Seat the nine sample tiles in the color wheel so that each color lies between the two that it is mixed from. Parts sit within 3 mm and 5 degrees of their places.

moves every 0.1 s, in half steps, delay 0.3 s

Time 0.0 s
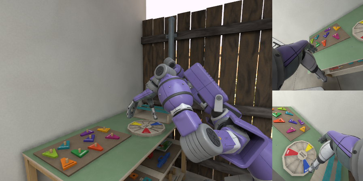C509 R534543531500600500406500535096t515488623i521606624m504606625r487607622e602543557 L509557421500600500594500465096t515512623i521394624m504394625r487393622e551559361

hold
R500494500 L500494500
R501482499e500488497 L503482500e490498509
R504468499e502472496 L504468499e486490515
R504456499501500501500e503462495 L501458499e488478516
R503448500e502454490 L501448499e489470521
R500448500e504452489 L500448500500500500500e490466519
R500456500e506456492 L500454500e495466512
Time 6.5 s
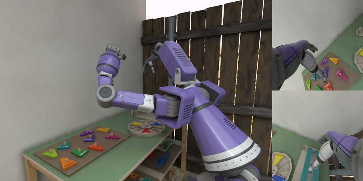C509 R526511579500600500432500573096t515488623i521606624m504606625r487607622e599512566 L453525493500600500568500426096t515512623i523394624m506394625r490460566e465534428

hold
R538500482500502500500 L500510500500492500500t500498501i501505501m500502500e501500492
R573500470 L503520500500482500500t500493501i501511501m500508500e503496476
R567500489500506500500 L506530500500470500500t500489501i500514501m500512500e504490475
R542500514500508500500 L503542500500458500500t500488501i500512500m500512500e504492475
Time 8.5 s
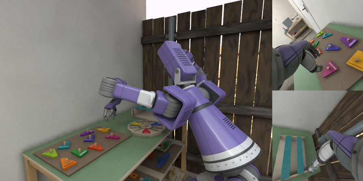C509 R575511602500600500468500595096t515488623i521606624m504606625r487607622e633517567 L457590493500600500561500579034t515477624i524429625m506428625r490460566e468526441

R535500512499508499500e520500493 L500534500e497514505
R525500507500506500500e514500495 L500518500
R515500505501504499500 L500508500
R507500502
L500500500
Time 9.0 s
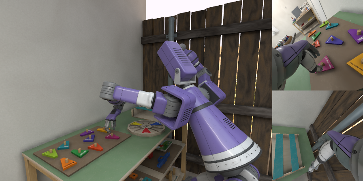C509 R586510606500600499476501597096t515488623i521606624m504606625r487607622e639517566 L458603493500600499551500586038t515480624i524427625m506426625r490460566e467531445

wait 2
L504502502501498501500t500495500i500505500m500505500
L505508503
L505514503501500499500i500505500
L504520502t500497500i500505500m500505500
L501524501t500497500i500505500
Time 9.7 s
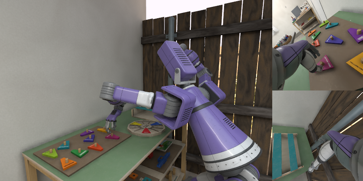C509 R587510606500600500478500597096t515488623i521606624m504606625r487607622e640517565 L458604493500600500550500586032t515476624i524430625m506430625r490460566e467532446

L500526500t500497500i500505500m500505500
L500518500t500497500i500505500m500505500
L500510500t500497500i500505500m500505500
L500506500t500496500i500505500m500505500
Li500505500m500505500
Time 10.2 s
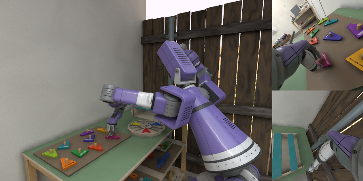C509 R587511606500600500478500597096t515488623i521606624m504606625r487607622e640517565 L459610493500600500550499586022t515473624i524436625m506436625r490460566e466535447

Lt500496500i500505500m500505500
Lt499496500i500506500m500505500
Lt499496500i500506500m500505500
Lt500501500i500501499m500505500
L500500500t500497499i499503498m500500499r500500499
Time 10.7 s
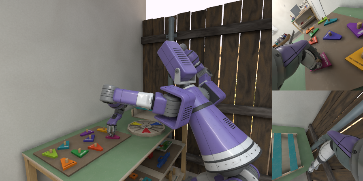C509 R587511606500600500478500597096t515488623i521606624m504606625r487607622e640517565 L459611494500600501550499586009t515468624i524444626m506444625r490460566e466535447

Li499502499r500500498
Lr500500497
hold
L500498500
L500484500
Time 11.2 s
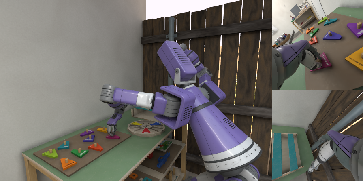C509 R587511606500600500478500597096t515488623i521606624m504606625r487607622e640517565 L459611494500600501550499586008t515468624i524445626m506445625r490460565e466535447

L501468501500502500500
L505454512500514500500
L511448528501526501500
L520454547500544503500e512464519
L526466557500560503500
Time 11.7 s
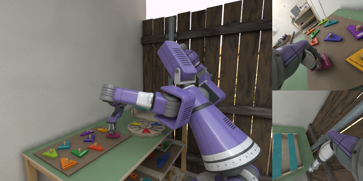C509 R587510606500600500478500597096t515488623i521606624m504606625r487607622e640517565 L459604494500600501554499584008t515468624i524445626m506445625r490460563e467533446

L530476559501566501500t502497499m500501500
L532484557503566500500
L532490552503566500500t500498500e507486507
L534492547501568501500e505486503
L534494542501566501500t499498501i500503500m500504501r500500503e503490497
